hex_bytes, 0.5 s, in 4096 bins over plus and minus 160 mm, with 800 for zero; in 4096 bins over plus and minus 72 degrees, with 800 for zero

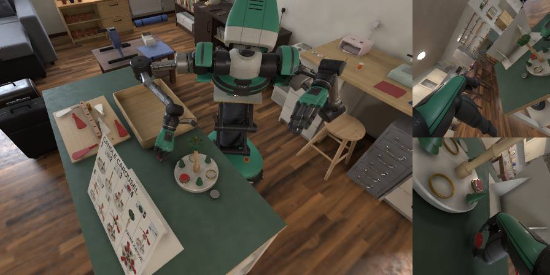R -183 799 604, -45 89 -3, 9 1 -100, 20, tips 15 22 124, 15 70 125, 6 44 63, -10 41 57, -22 40 52. L 330 525 537, -8 90 -42, 70 35 62, 96, tips 15 12 123, 21 -106 124, 4 -106 125, -13 -107 122, -28 -104 102. Base. Camera 834, 2 74 67, 100 -2 0

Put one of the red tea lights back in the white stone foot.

A7567740E8DB7E190CF368008008008008008008008008007FE81A7EC7FC80C7F6800800800800800800000800800800800800800800800800800800800800800800800800800
